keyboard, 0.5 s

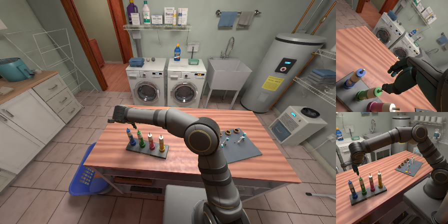R -180 498 425, -1 100 0, 15 0 99, 30, tips 12 18 105, 20 60 105, 5 60 106. Base. Camera 724, 0 68 73, 100 0 0

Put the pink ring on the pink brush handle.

> d112 f13 w4 e28 x1
